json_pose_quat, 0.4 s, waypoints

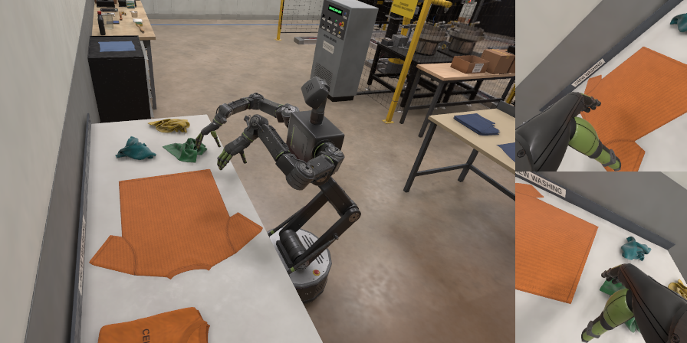R 488 -322 954, -1 21 -98, 98 -19 -5, 96, tips 15 -12 123, 21 106 124, 4 106 125, -13 107 122, -28 104 102. L 485 111 1124, 0 0 -100, -100 0 0, 96, tips 15 12 123, 21 -106 124, 4 -106 125, -13 -107 122, -28 -104 102. Base. Camera 889 1336 2001, -32 -75 -58, -94 34 8
{"right": {"position": [0.488, -0.322, 0.954], "rotation": [0.083, -0.769, -0.630, -0.062], "gripper": 0.096, "thumb": [0.015, -0.012, 0.123], "index": [0.021, 0.106, 0.124], "middle": [0.004, 0.106, 0.125], "ring": [-0.013, 0.107, 0.122], "little": [-0.028, 0.104, 0.102]}, "left": {"position": [0.485, 0.111, 1.124], "rotation": [0.000, 0.707, -0.707, -0.001], "gripper": 0.096, "thumb": [0.015, 0.012, 0.123], "index": [0.021, -0.106, 0.124], "middle": [0.004, -0.106, 0.125], "ring": [-0.013, -0.107, 0.122], "little": [-0.028, -0.104, 0.102]}, "base": [0.000, 0.000, 0.000]}

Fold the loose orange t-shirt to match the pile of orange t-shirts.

{"right": {"position": [0.518, -0.256, 0.964], "rotation": [0.000, -0.708, -0.706, 0.000]}, "left": {"position": [0.485, 0.112, 1.124], "rotation": [0.001, 0.707, -0.707, -0.001]}}
